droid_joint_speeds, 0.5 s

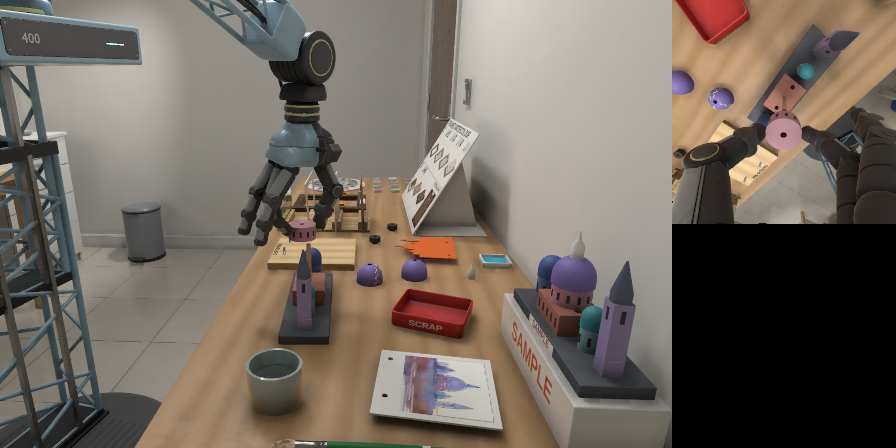R joints 45 81 61 114 89 -59 17, 619 31 156, -3 2 -100, -65 -76 1, 44, tips 0 -36 176, 30 95 176, 0 32 178, -30 97 176. Torso joints 772. Base. Camera 912 -757 410, -27 92 -30, 96 28 -1

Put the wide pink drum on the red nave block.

[0.01, 0.01, -0.01, -0.07, 0.02, 0.01, -0.08, 0.81, 0.000, 0.000, 0.000, 0.000, 0.000, 0.000, 0.000, 0.000, 0.000, 0.000, 0.000, 0.000, 0.000, 0.000, 0.000, 0.000]
